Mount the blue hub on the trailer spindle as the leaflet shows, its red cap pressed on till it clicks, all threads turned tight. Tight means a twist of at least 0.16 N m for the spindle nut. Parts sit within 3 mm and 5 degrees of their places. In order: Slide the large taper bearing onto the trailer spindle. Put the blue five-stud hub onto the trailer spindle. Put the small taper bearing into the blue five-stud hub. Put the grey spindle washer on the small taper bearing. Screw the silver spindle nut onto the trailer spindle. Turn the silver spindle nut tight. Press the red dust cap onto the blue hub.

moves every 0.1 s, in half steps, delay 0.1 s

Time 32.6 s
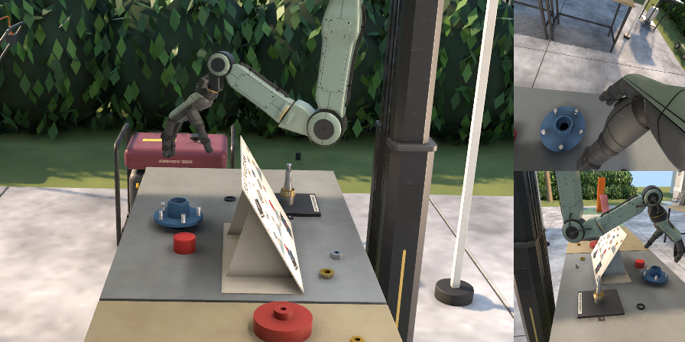C518 R455652747511594469410523538115t519487647i527623650m505626650r484626646e553627735

hold
hold
hold
R498500500 B499500500
R496500500 B498500500
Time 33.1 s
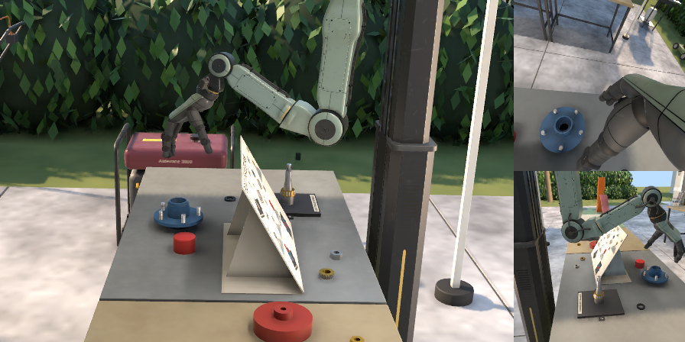C518 R455652747510595469410523538115t519487647i527623650m505626650r484626646e554627735

R494500501 B497500500
R494500501 B496500500
R492500501 B496500500
R490500501 B495500500
R488500499 B494500500
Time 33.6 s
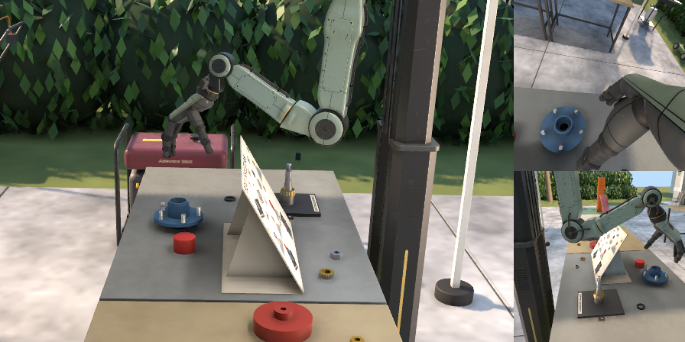C518 R455652747511595469410523538115t519487647i527623650m505626650r484626646e554627736

R486500499 B493500501
R486498501 B492500501
R484498501 B492500500
R482500500 B491500500
R480500500 B490500500
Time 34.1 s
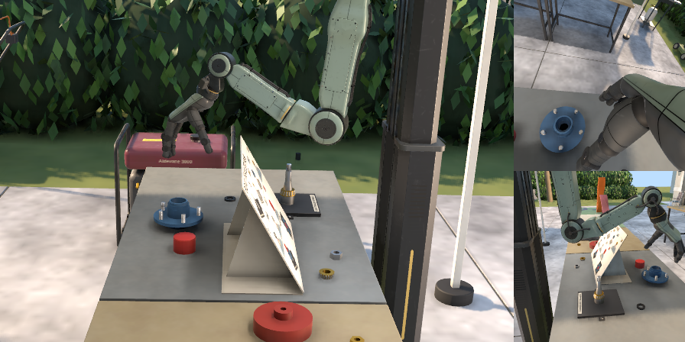C518 R455652747511595469410523538115t519487647i527623650m505626650r484626646e554627737

R480500500 B490500501
R480500500 B489500501
R478500500 B488500501
R476500500 B488500500
R474498502 B487500500
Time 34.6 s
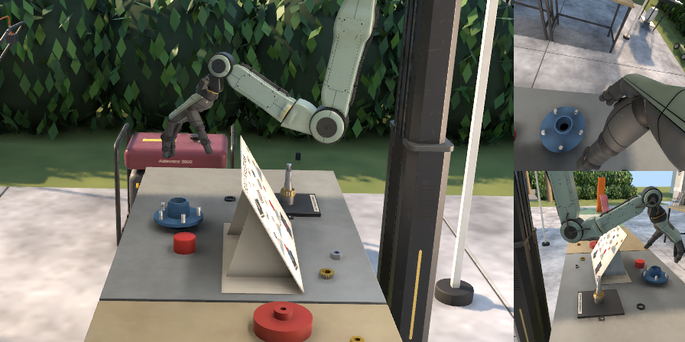C518 R455652747511594469410523538115t519487647i527623650m505626650r484626646e555626738

R472498502 B486500501
R474500498 B486500501
R474500498 B486500501
R472500498 B485500501
R470498501 B485500501
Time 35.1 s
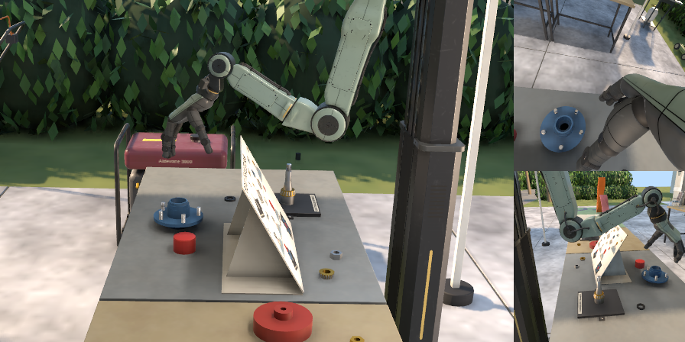C518 R455652747511594469410523538115t519487647i527623650m505626650r484626646e556625739

R470500501 B485500501
R468500501500502502500 B484500501
R468500501 B483500501
R468498501 B483500501
R468498501 B484500501
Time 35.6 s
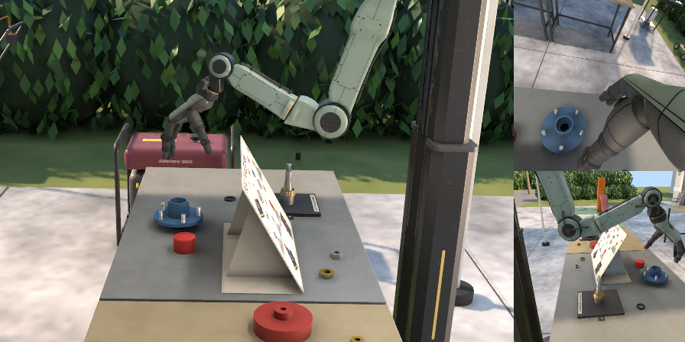C518 R455652746510595469410522538115t519487647i527623650m505626650r484626646e557623741

R468500501 B484500501
R466502501 B483500501
R466500501500502500500 B483500501
R468498501 B483500501
R468498501 B483500501
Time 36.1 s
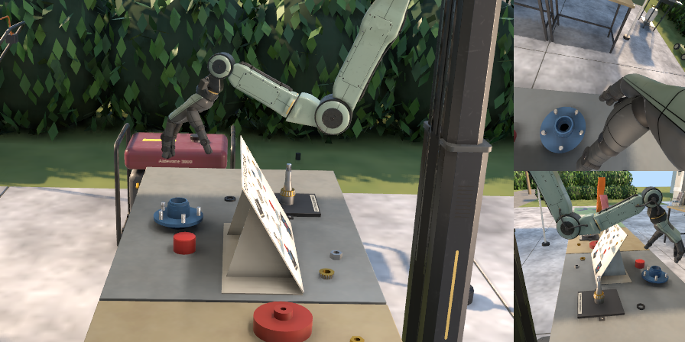C518 R455652746511594469410523538115t519487647i527623650m505626650r484626646e558620742

R468500501 B483500501
R466500501 B483500501
R466500501 B483500501
R468498501 B483500501
R468498501 B483500501
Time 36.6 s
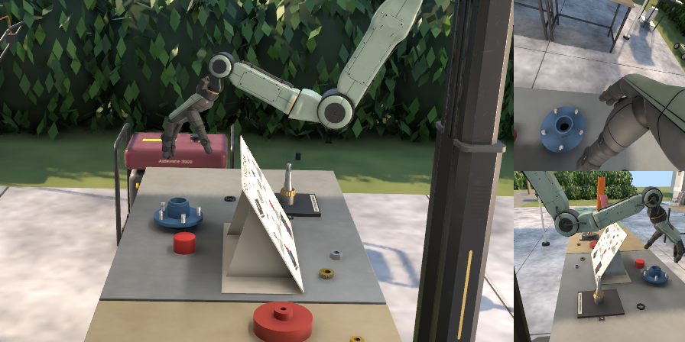C518 R455652747511594469410523538115t519487647i527623650m505626650r484626646e560616743

R468500501 B484500501
R470500501 B484500501
R470500501 B484500501
R470498503 B485500500
R472500502 B485500500
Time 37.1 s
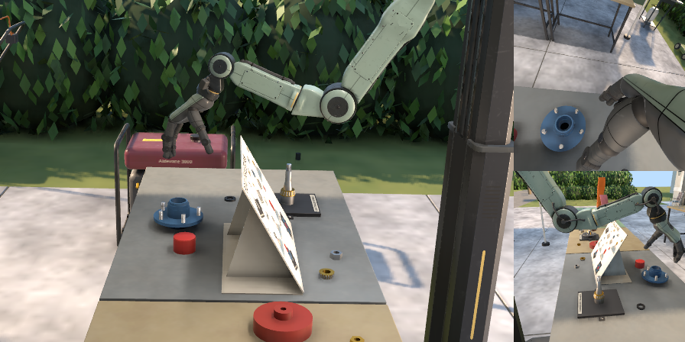C518 R456652747511594469410523538115t519487647i527623650m505626650r484626646e561612744

R472500500500502500500 B486500501
R474500496 B486500501
R472498496 B487500501
R476500500 B487500501
R476498500 B488500501
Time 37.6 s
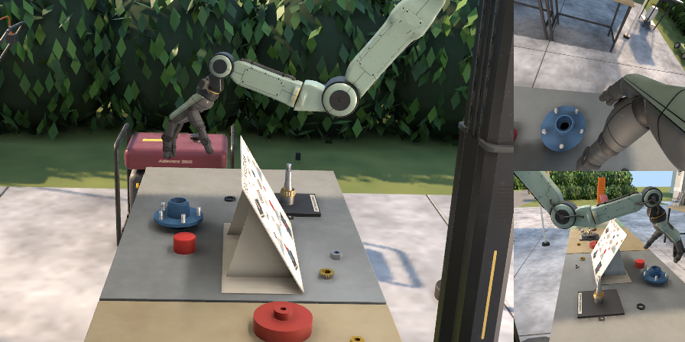C518 R456652746511594469410523538115t519487647i527623650m505626650r484626646e562608745

R478500500 B488500501
R478500502 B489500501
R480500504 B490500500
R480500502 B490500500
R482500502 B491500500
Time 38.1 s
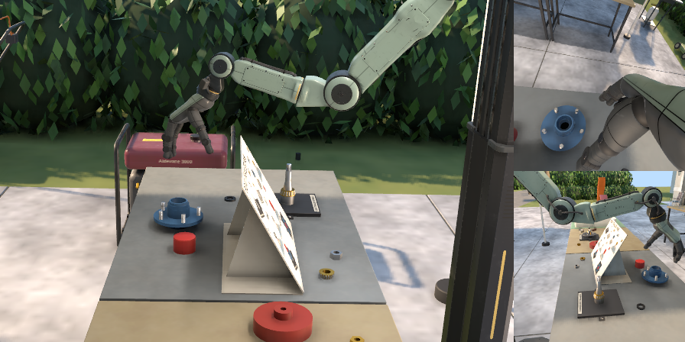C518 R456652747511594469410523538115t519487647i527623650m505626650r484626646e563603745

R486500501 B492500501
R486498497 B492500501
R486500497 B493500501
R488500501 B494500500
R490500503500502502500 B495500500
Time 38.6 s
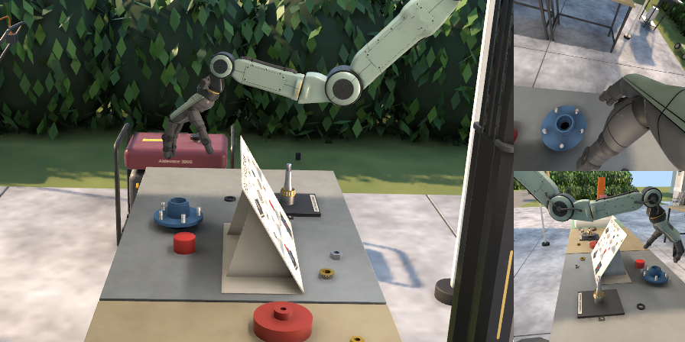C518 R456652746511594469410523538115t519487647i527623650m505626650r484626646e564600745

R492500503 B496500500
R494500501 B497500500
R494498499 B497500500
R496500498
hold
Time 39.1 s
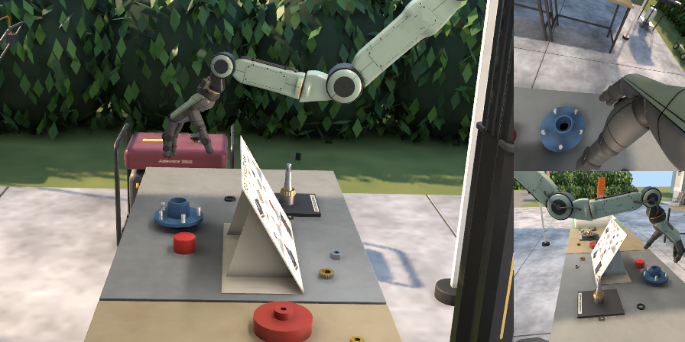C518 R456652747510594469410522538115t519487647i527623650m505626650r484626646e564599746

R498500500
R496500498
R496500496 B499500499
R498500496500498500500 B499500497
R500498496 B500500496
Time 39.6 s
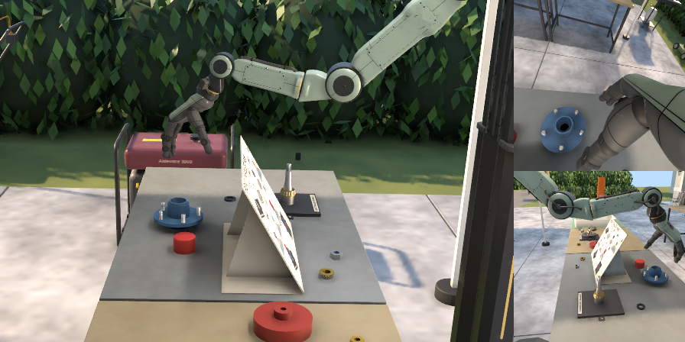C518 R455652747510594469410523538115t519487647i527623650m505626650r484626646e564599746

R500498496 B500500495
R499502492 B500500494
R499502488500498500500 B500500494
R499500484 B500500493
R500498482500498500500 B500500492
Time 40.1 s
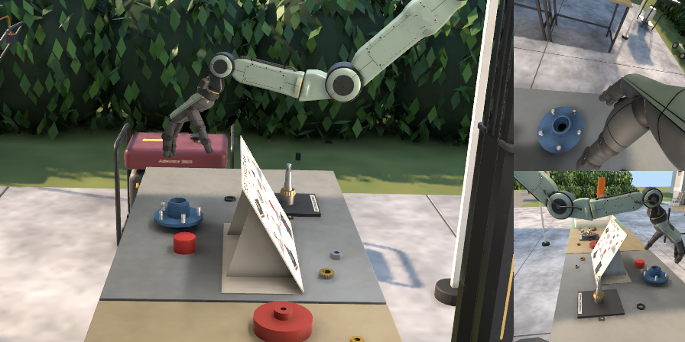C518 R455652748510594469411522539115t519487647i527623650m505626650r484626646e564599747

R500498482500498500500 B500500491
R498500478500496500500 B500500491
R498500476500496500500 B500500490
R500500474500496500500 B500500489
R500500472500496500500 B500500488
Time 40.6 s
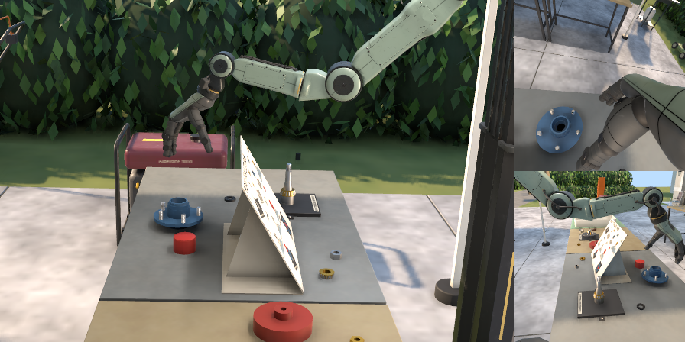C518 R455652750510594469411522540115t519487647i527623650m505626650r484626646e564599747

R499500468500496500500 B500500487
R497500468500496500500 B500500486
R497500466500494500500 B500500486
R499500462500494500500 B500500485
R499500460500494500500 B500500484
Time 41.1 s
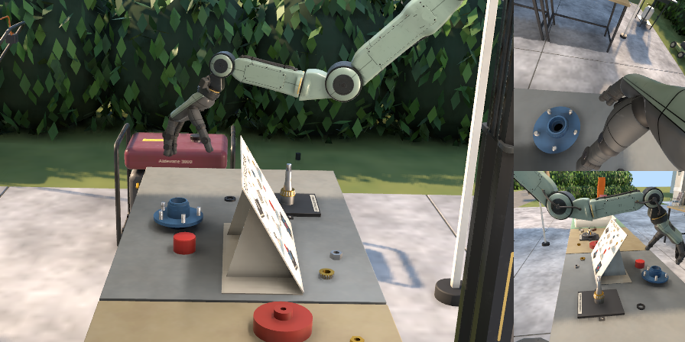C518 R455652751510595469411522540115t519487647i527623650m505626650r484626646e564599748

R499500460500494500500 B500500484
R498498456500494500500 B500500483
R498498454500494500500 B500500482
R498500454498494500500 B500500482
R498500452498492500500 B500500481
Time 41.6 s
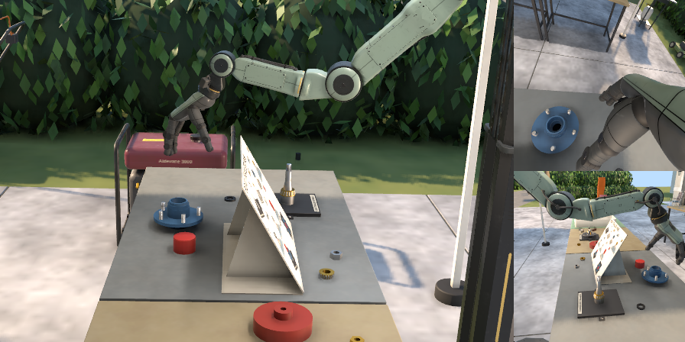C518 R456652752510595469411522541115t519487647i527623650m505626650r484626646e564599750

R497500448500492500500 B500500480
R495500448500492500500 B500500480
R497500446500492500500 B500500480
R497500444500492500500 B500500479
R497500444500492500500 B500500479
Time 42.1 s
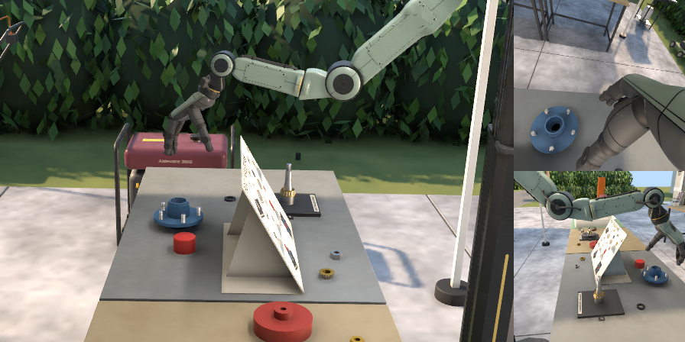C518 R456652753510595469411522541115t519487647i527623650m505626650r484626646e564599751

R497498444498492500500 B500500478
R497498440498492500500 B500500478
R497500440500492500500 B500500477
R497500438500492500500 B500500477
R497500438500490500500 B500500476
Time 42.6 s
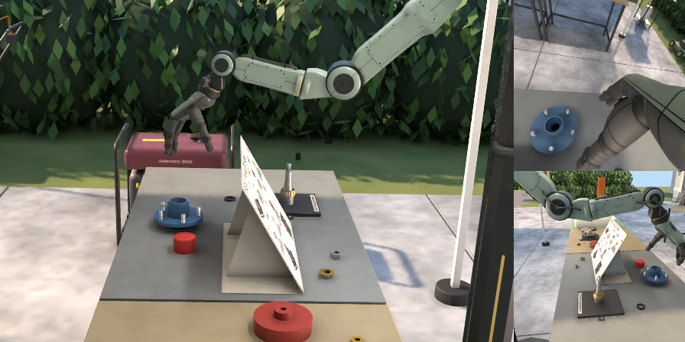C518 R456652754509595469412522542115t519487647i527623650m505626650r484626646e565599752

R494500436500490500500 B500500476
R494500436500490500500 B500500476
R496500434500490500500 B500500476
R496500434498490500500 B500500476
R496500432498492500500 B500500476
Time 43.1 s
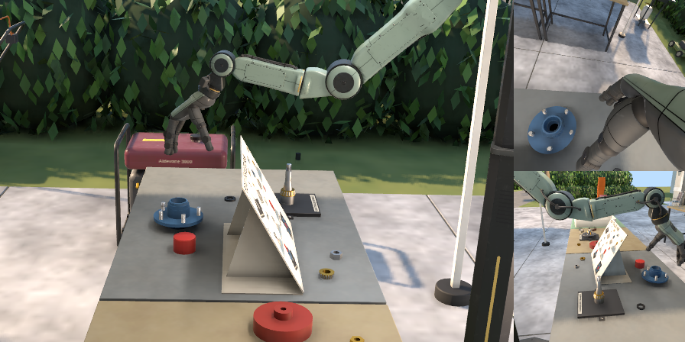C518 R456652754510595469412522541115t519487647i527623650m505626650r484626646e564598753

R496498434500492500500 B500500475
R496498434500490500500 B500500475
R496500432500490500500 B500500475
R496500432500490500500 B500500476
R496500432500490500500 B500500475
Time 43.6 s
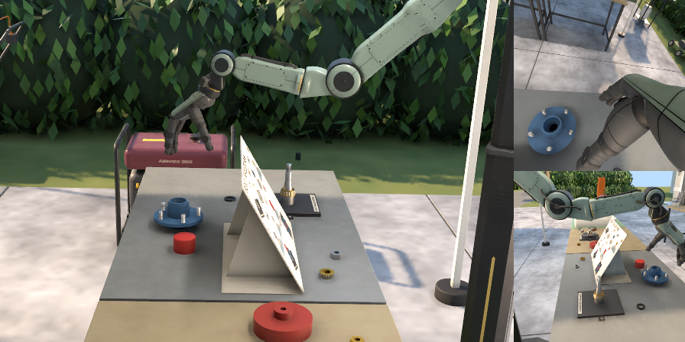C518 R456652754510595469412523542115t519487647i527623650m505626650r484626646e565598754

R496500430498490500500 B500500475
R498500432498490500500 B500500475
R498500432500490500500 B500500476
R496500432500490500500 B500500476
R496500432500490500500 B500500475
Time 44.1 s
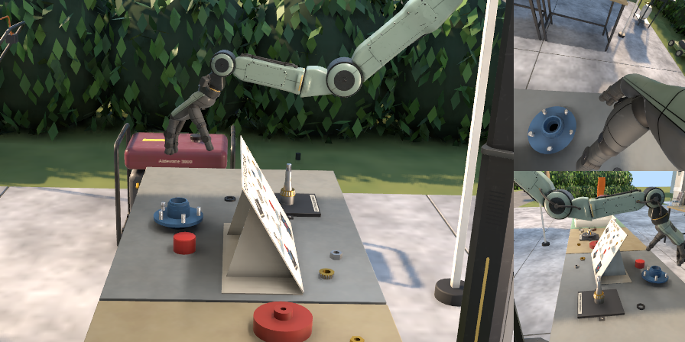C518 R456652754510595469412523542115t519487647i527623650m505626650r484626646e565597755

R496500432500490500500 B500500475
R496500432498490500500 B500500476
R496498432498490500500 B500500477
R496498434500490502500 B500500477
R494498434500490502500 B500500477
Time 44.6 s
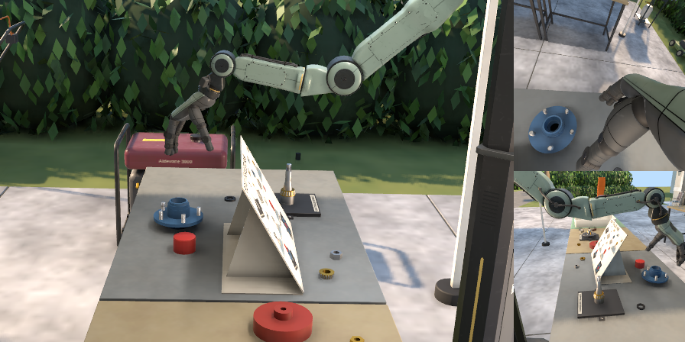C518 R456652754510594469412523541115t519487647i527623650m505626650r484626646e565596756

R496500436500492500500 B500500477
R497500438500492500500 B500500477
R497500438498490500500 B500500478
R497500438498490500500 B500500479
R497500438500492500500 B500500479
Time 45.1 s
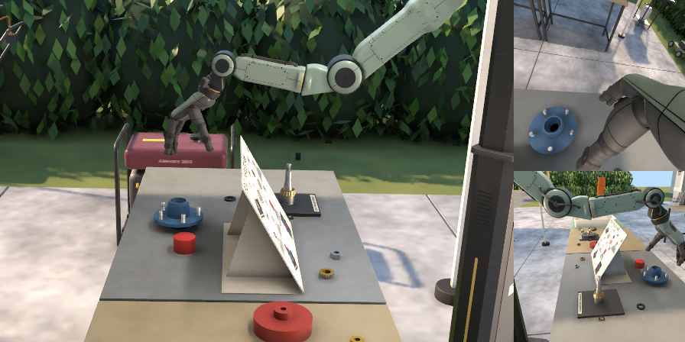C518 R456652753509594469412522541115t519487647i527623650m505626650r484626646e565595756

R497500440500492500500 B500500479
R497500442500492500500 B500500480
R497500442500492500500 B500500480
R497498444500492500500 B500500481
R497498446500492500500 B500500482
